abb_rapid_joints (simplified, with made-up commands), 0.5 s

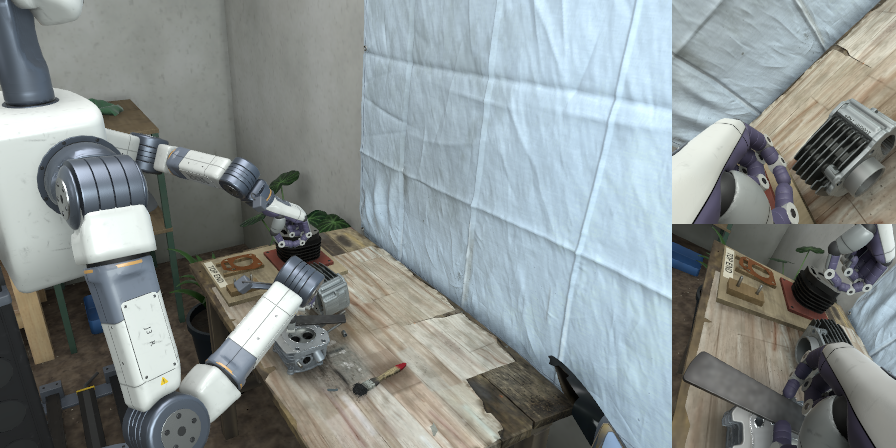R joints -6 24 -6 120 53 -74 -34, 409 -160 79, 2 15 -99, 59 79 13, 12, tips 14 29 108, 18 66 110, 6 45 63, -10 43 56, -22 42 51. L joints 62 27 -82 106 29 -72 63, 540 4 149, 5 0 -100, -94 32 -5, 0, tips 17 -39 106, 20 -51 108, 7 -44 68, -10 -41 61, -21 -40 55. Torso joints 601. Base. Camera -128 -972 764, 57 70 -42, 77 -64 0
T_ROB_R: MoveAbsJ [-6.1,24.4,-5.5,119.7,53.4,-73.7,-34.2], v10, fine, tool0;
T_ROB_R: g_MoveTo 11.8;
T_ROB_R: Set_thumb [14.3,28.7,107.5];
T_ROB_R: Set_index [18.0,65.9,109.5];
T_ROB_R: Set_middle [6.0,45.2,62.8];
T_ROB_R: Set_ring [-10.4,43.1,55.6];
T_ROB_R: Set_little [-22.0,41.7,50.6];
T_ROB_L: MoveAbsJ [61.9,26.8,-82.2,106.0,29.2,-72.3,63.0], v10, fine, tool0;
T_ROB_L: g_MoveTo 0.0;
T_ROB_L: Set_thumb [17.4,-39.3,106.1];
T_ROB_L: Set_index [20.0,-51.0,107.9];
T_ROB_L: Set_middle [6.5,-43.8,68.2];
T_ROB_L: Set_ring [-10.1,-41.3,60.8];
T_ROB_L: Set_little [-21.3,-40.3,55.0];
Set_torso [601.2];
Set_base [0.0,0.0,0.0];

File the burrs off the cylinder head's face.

T_ROB_R: MoveAbsJ [-2.4,29.0,-0.6,109.0,63.8,-72.2,-43.5], v150, fine, tool0;
T_ROB_R: g_MoveTo 0.0;
T_ROB_R: Set_thumb [17.7,53.9,90.3];
T_ROB_R: Set_index [23.3,38.0,90.2];
T_ROB_R: Set_middle [6.0,44.5,62.4];
T_ROB_R: Set_ring [-10.2,42.5,55.7];
T_ROB_R: Set_little [-21.4,41.2,51.3];
T_ROB_L: MoveAbsJ [61.9,26.7,-82.2,105.8,29.3,-72.1,63.0], v10, fine, tool0;
T_ROB_L: g_MoveTo 0.4;
T_ROB_L: Set_thumb [17.7,-40.7,105.4];
T_ROB_L: Set_index [19.3,-49.1,106.9];
T_ROB_L: Set_middle [6.5,-43.8,68.0];
T_ROB_L: Set_ring [-10.2,-41.4,61.0];
T_ROB_L: Set_little [-20.9,-40.3,54.9];
Set_base [0.0,-0.1,0.0];
